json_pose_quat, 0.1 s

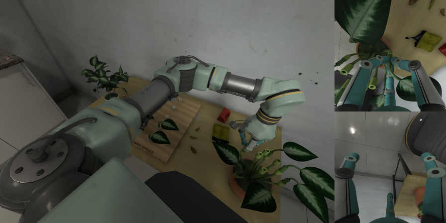R 252 -432 200, 0 0 -100, 17 99 0, 142, tips 0 -82 147, 71 41 147, -71 41 147. L 496 -3 223, -2 -2 -100, 36 93 -3, 6, tips 0 10 146, 10 -6 147, -10 -6 146. Base. Head 40 46. Camera 87 49 700, 53 45 -72, 64 -77 0
{"right": {"position": [0.252, -0.432, 0.200], "rotation": [0.000, 0.083, 0.997, 0.002], "gripper": 0.142, "thumb": [0.000, -0.082, 0.147], "index": [0.071, 0.041, 0.147], "middle": [-0.071, 0.041, 0.147]}, "left": {"position": [0.496, -0.003, 0.223], "rotation": [0.007, -0.184, -0.983, 0.012], "gripper": 0.006, "thumb": [0.000, 0.010, 0.146], "index": [0.010, -0.006, 0.147], "middle": [-0.010, -0.006, 0.146]}, "base": [0.000, 0.000, 0.000], "head": [0.698, 0.806]}

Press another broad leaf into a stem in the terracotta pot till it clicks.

{"left": {"position": [0.497, -0.003, 0.213], "gripper": 0.000, "thumb": [0.000, -0.004, 0.139], "index": [-0.009, 0.005, 0.133], "middle": [0.009, 0.003, 0.135]}}
